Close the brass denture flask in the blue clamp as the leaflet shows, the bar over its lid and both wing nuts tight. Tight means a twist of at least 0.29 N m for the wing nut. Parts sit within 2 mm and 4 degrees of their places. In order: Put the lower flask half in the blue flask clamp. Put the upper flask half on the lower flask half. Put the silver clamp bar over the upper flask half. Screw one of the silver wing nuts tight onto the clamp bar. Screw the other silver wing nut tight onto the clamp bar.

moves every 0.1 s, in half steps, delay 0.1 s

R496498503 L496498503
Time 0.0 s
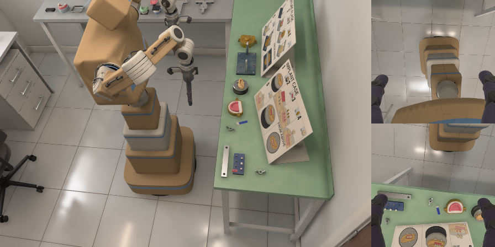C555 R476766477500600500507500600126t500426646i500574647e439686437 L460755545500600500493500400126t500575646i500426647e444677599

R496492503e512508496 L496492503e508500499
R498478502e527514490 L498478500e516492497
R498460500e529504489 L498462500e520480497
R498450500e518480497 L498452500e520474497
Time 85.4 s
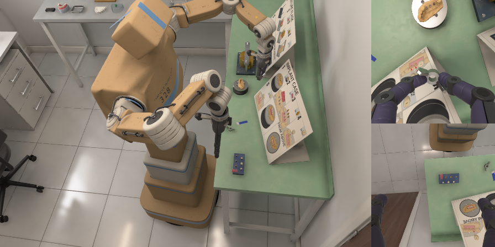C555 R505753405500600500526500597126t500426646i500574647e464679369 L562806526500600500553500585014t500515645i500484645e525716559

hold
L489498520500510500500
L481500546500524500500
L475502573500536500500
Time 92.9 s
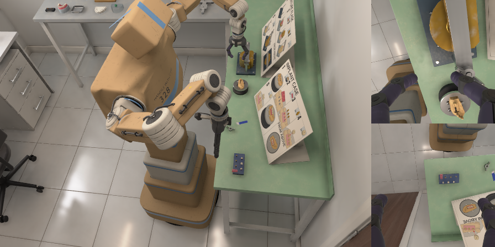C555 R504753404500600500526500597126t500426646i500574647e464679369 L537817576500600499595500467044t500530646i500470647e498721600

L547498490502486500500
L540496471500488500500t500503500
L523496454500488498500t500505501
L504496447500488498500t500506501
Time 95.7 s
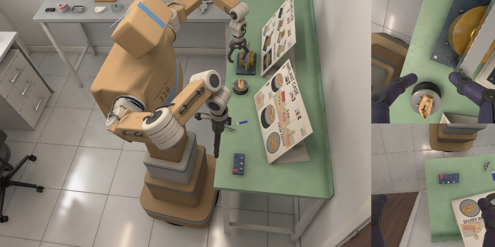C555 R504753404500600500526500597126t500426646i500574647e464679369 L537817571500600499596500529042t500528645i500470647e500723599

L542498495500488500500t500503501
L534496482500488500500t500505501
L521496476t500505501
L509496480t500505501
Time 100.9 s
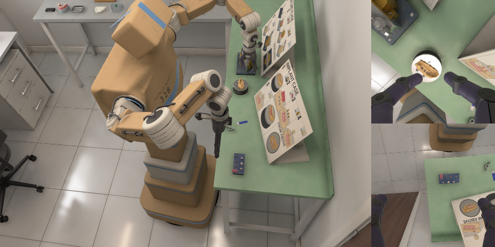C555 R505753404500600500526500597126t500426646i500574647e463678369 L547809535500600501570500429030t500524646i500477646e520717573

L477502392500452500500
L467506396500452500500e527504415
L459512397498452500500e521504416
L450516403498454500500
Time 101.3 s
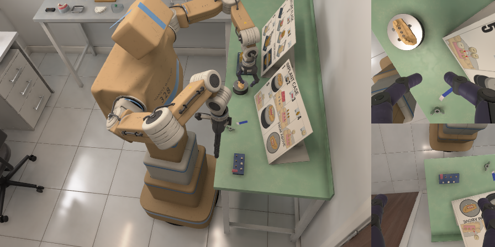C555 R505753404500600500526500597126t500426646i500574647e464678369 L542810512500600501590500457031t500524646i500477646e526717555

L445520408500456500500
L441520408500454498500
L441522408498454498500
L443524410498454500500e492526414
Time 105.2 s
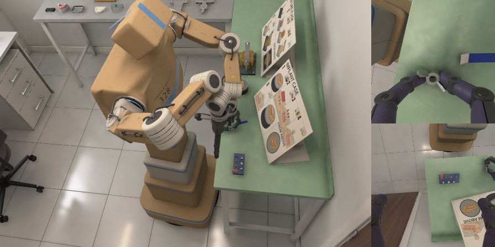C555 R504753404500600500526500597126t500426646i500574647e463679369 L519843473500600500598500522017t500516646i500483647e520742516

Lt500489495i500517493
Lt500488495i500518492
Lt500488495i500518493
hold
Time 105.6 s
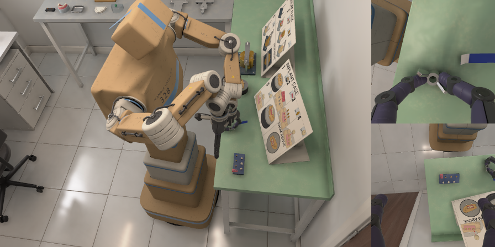C555 R504753404500600500526500597126t500426646i500574647e463679369 L519844473500600500598500522014t500515645i500485646e520742516

hold
L498474502
L498446500
L498414500
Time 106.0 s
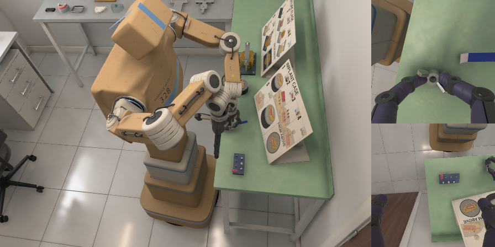C555 R504753404500600500526500597126t500426646i500574647e463679369 L519839473500600500598500522014t500515645i500485646e521739517

L499396504
L503390516500498500500e518426523
L507394529500496502500e517416532
Re505500503 L515414556500492502500e515422554
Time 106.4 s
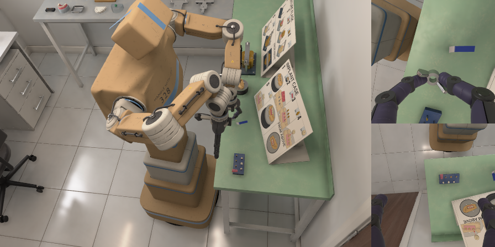C555 R504753404500600500526500597126t500426646i500574647e463678369 L519818475500600500597500523014t500515645i500485646e525724523

L524436583502490502500e515444579
L526466601502488502500e511470593
L530486609500486502500e504488601
L532496612500486500500e499496608
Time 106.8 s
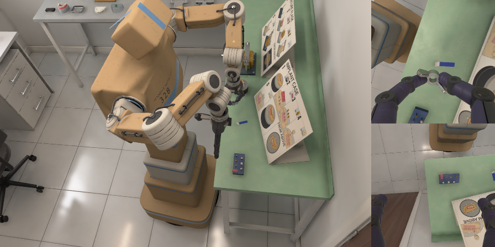C555 R504753404500600500526500597126t500426646i500574647e463678369 L525809494500600500595500531014t500515645i500485646e527716542

L532498612502486500500e491498607
L530496609502486500500e483496598
L527498607502486502500e477498595
L531494606500486500500e470496592
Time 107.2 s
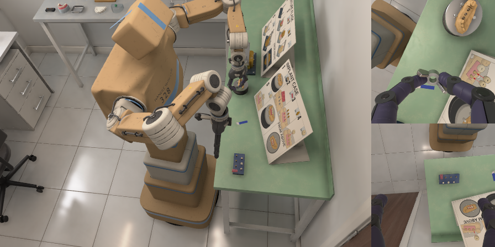C555 R505753404500600500526500597126t500426646i500574647e463678369 L532809517500600500591500541014t500515645i500485646e523715564

L530500609502486500500e467502582
L532496608502486500500e464500577
L532498608502484500500e462502567
L531496606502484500500
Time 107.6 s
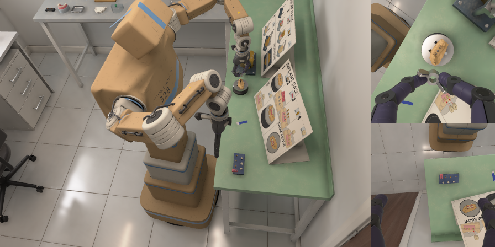C555 R505753404500600500526500597126t500426646i500574647e463678369 L539809540500600500586500550014t500515645i500485646e515715581

L529498607502486500500
L531496606502486498500
L529496607502486498500
L532496608502486500500
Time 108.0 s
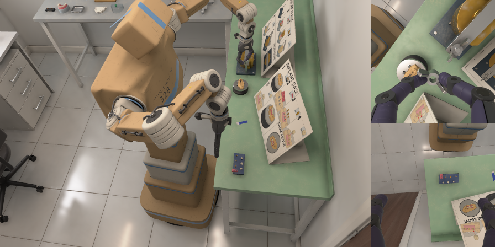C555 R505753404500600500526500597126t500426646i500574647e463678369 L546809563500600500581500559014t500515645i500485646e507717592

L531496606502486500500
L531496606502486498500
L529496607502486498500
L529498605504486499500
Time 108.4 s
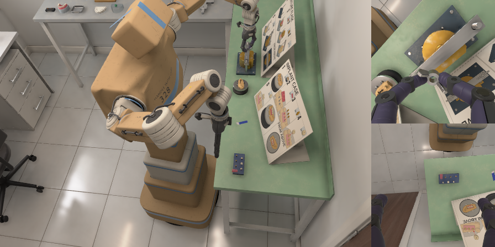C555 R505753404500600500526500597126t500426646i500574647e463678369 L553809586499600500574501567014t500515645i500485646e504718595

L527500595504486499500
L521508569504490497500
L513516542502494498500
L505512517
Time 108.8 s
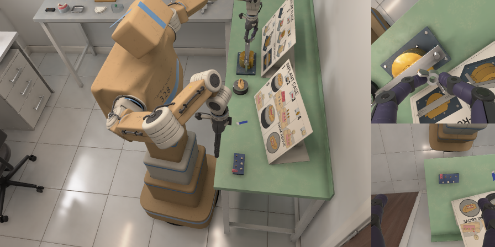C555 R505753404500600500526500597126t500426646i500574647e463678369 L558811601499600500569500572014t500515645i500485646e508721591

L501502504
hold
hold
hold
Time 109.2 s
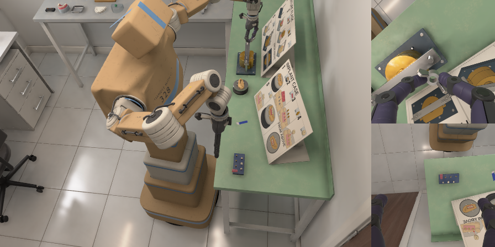C555 R505753404500600500526500597126t500426646i500574647e463678369 L558812602500600501569500573014t500515645i500485646e509721590

hold
L495496495
L495496493
hold
hold
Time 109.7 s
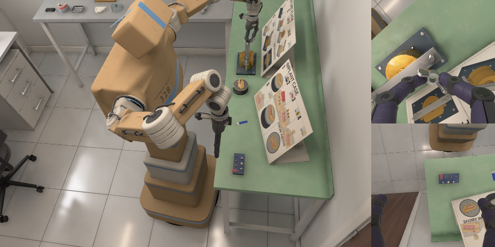C555 R505753404500600500526500597126t500426646i500574647e463678369 L558812602500600501569499573014t500515645i500485646e508721591

L494496499
L485498506
L478502514
L476508514498500500500
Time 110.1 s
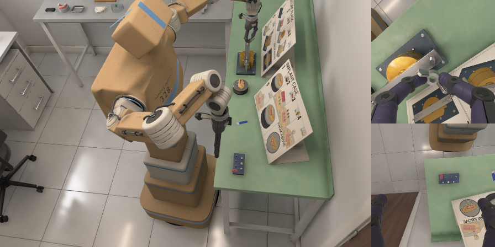C555 R505753404500600500526500597126t500426646i500574647e463678369 L556813603500600501569499573014t500515645i500485646e507721593

L480510511
L487506506
hold
hold
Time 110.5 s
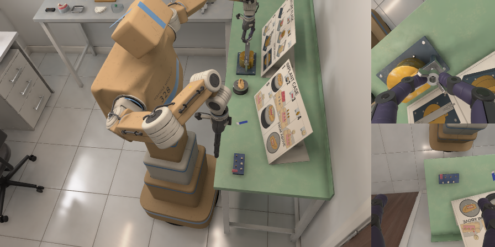C555 R505753404500600500526500597126t500426646i500574647e463678369 L554815605500600500569500572014t500515645i500485646e505722594

hold
L496502499
L498510498
L497514496
L497512496
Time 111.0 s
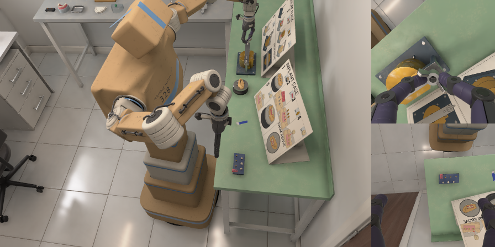C555 R505753404500600500526500597126t500426646i500574647e463678369 L554817605499600500569500573014t500515645i500485646e506723593

L496506499
L496500499500506500500
L496496499500530500500
L498496498500558500500
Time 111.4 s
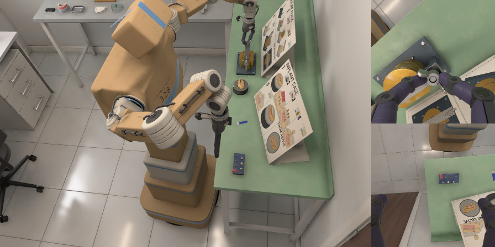C555 R505753404500600500526500597126t500426646i500574647e463678369 L554818605499600500571501570014t500515645i500485646e506724593

L497496496500584500500e507504493
L495496497500602500500
L496496499500608500500e503504495
L496496499500602500500
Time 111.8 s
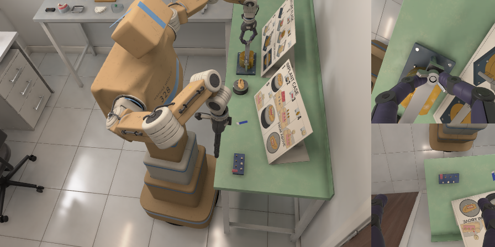C555 R505753404500600500526500597126t500426646i500574647e463678369 L554818605499600500599501515014t500515645i500485646e506724593

L496496499500564500500
hold
L496496499502504498500
hold
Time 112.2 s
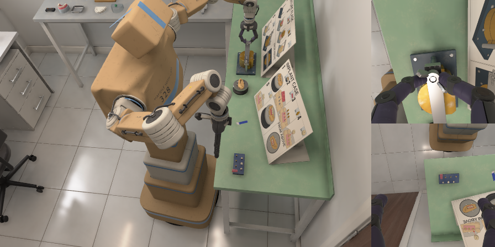C555 R505753404500600500526500597126t500426646i500574647e463678369 L554818605499600501597501477014t500515645i500485646e506723593

L496496499500500500500
hold
hold
hold
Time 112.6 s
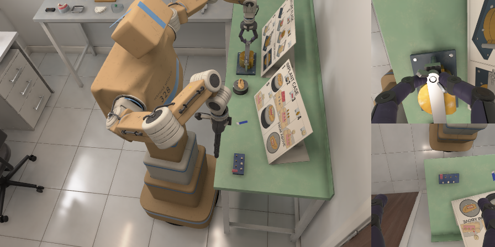C555 R505753404500600500526500597126t500426646i500574647e463678369 L554818605499600501597501477014t500515645i500485646e506723593

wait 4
L493494497t500494498i500509497
L493492495t500499500i500501500
L491490491t500502500i500498500
L488488486t500503500i500496500
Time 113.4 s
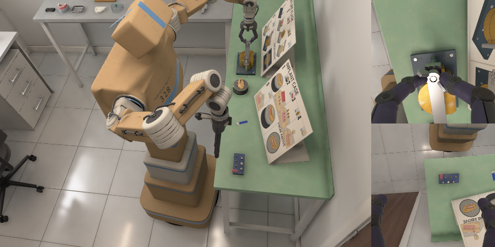C555 R505753404500600500526500597126t500426646i500574647e463678369 L554818605500600501597501477016t500517646i500484646e505723594

L481488483t500509499i500488500
L474488480498500498500t500514499i500486501
L465490481t500513499
L455492487t500509499
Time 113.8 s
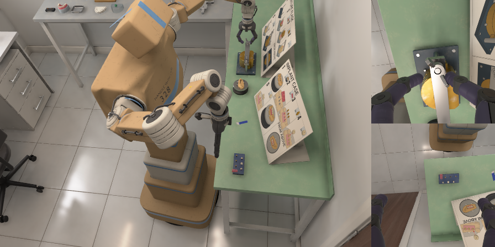C555 R505753404500600500526500597126t500426646i500574647e463678369 L550817602500600500597500477041t500531646i500474647e500722599

L450496502500496500500i500497500
L453496520500490500500
L465496536500488502500t500496500
L485498545500488502500t500493500
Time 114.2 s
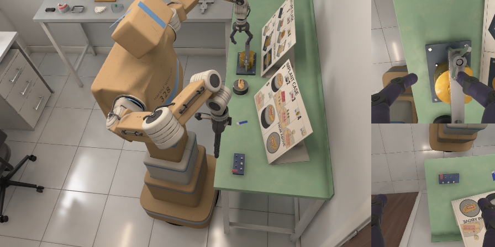C555 R504753404500600500526500597126t500426646i500574647e463678369 L541816603500600500598500481054t500540646i500469647e492722604

L509498545500486500500t500492500
L528498536500486500500t500493500
L543498515502486500500t500496500
L546498495502486500500
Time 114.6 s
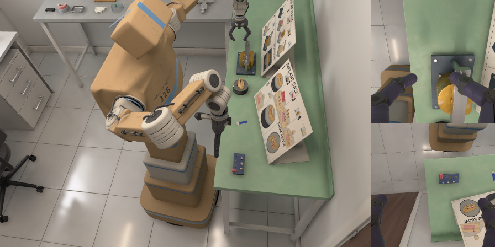C555 R504753405500600500526500597126t500426646i500574647e464678369 L544816611500600500599500489043t500529645i500469647e498723600

L540496471502486498500t500502501
L527496455500486498500t500504501
L508496446500488500500t500505501
L487496445500488500500t500505501
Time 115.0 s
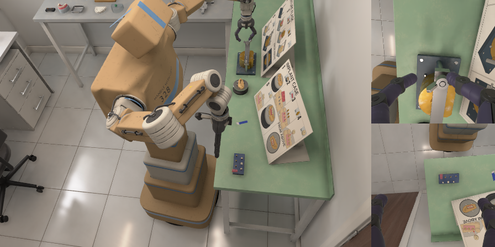C555 R505753404500600500526500597126t500426646i500574647e463678369 L551817606500600500600500500042t500528645i500469647e503723596

L467496457500488500500t500504501
L453496475500488500500
L449496496500488500500
L454496516498488500500t500497499
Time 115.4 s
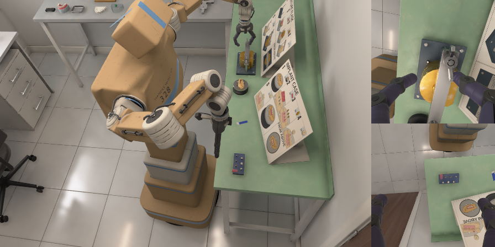C555 R505753404500600500526500597126t500426646i500574647e463678369 L545817599500600501600500508051t500536647i500469647e496723602

L469498533498488500500t500495499
L485498545500488500500t500493499
L507498543500486500500t500493499
L528498534500486500500
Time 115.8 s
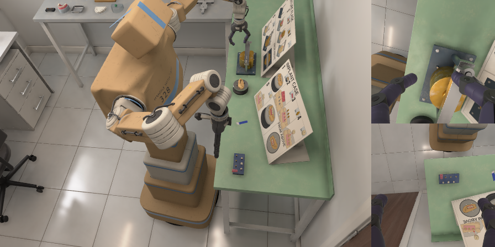C555 R504753404500600500526500597126t500426646i500574647e463678369 L541817605500600500599500517045t500531646i500469647e493723604

L543498515500486500500
L549496492502488500500
L542496471502488500500t500504501
L527496455502488500500t500505501
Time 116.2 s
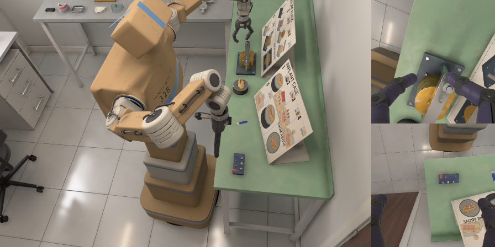C555 R505753405500600500526500597126t500426646i500574647e464678369 L549817608500600500597500526040t500526645i500469647e502724597

L508496448500488498500t500506501
L487496445500488498500t500506501
L467496457500488500500
L455496475500488500500
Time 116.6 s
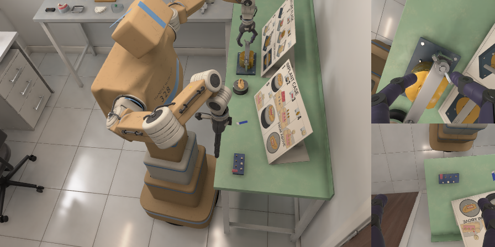C555 R505753404500600500526500597126t500426646i500574647e463678369 L550817598500600501594500535049t500535647i500469647e500724599

L451496498498488500500t500497500
L454498516498488500500t500495499
L469498533500488500500t500493499
L485498545500486502500t500493499
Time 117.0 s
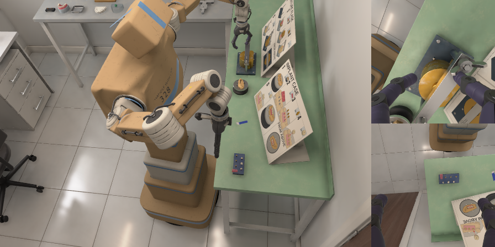C555 R505753404500600500526500597126t500426646i500574647e463678369 L542817598501600500590499543050t500535647i500469647e493724604

L508498547500486502500t500495499
L528498536500486500500
L545498515500486500500t500502500
L550498494502488500500t500504501
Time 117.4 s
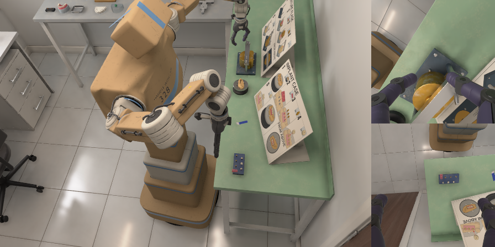C555 R504753405500600500526500597126t500426646i500574647e464678369 L545817607500600500586500551040t500526645i500469647e498725600

L542498471502488500500t500505502
L527496455500488498500t500506502
L509494446500488498500
L487494447500488500500t500503500
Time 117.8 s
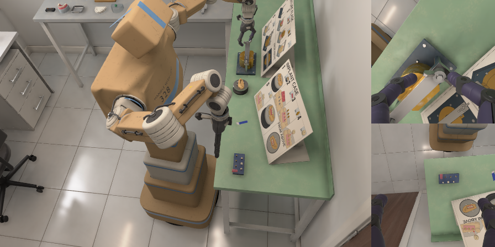C555 R505753404500600500526500597126t500426646i500574647e463678369 L553817601500600500581500559046t500532647i500469647e504726595

L467496461500488500500
L455496475500488500500t500498499
L451498498500488500500t500496499
L456498517498488500500t500494499
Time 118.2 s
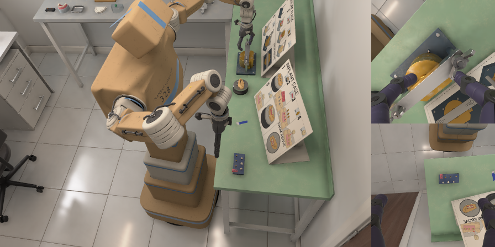C555 R505753404500600500526500597126t500426646i500574647e463678369 L547817594500600501575500566052t500537647i500469647e497725601

L467498536498488500500t500493499
L487498547500488500500t500494499
L511498545500486502500
L530498534500486502500
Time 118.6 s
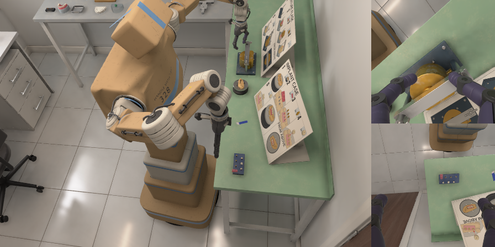C555 R504753404500600500526500597126t500426646i500574647e463678369 L543817601500600500569500572042t500527645i500469647e495725602

L539498516502486500500t500503501e545500466
L536498500502488498500t500505502
L527496492t500506502
L516496489t500506501
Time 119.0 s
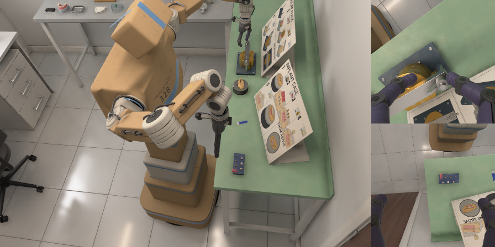C555 R505753404500600500526500597126t500426646i500574647e463679369 L550818604500600500563500578042t500528646i500469647e502726597

L507496491500500500500t500505501
hold
L499496496t500503500
hold
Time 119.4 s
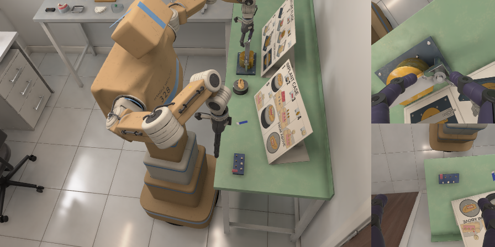C555 R505753404500600500526500597126t500426646i500574647e463679369 L552818603499600500562500578047t500533647i500469647e504726596

hold
Lt500501500
L497496496502498500500t500495500i500506500
L498500500502488500500t500488500i500512500
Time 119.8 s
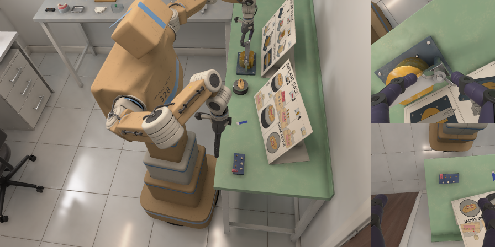C555 R505753404500600500526500597126t500426646i500574647e463679369 L552818603500600500562500578048t500534646i500469647e504726595

L500504502500476500500t500488500i500512500
L501504504500470500500t500487500i500511500
L501504504500470498500t500494500i500506500
L501500504500470498500t500494500
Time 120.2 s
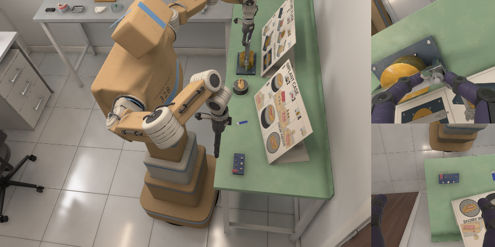C555 R505753404500600500526500597126t500426646i500574647e463679369 L553819604499600500548500588023t500521647i500481647e505727594

L499498504500474500500t500490496i500514494
L498498502500484500500t500482492i500526487
L498496498500500500500t500490495i500518492
L498494498500540500500t500497499i500509497
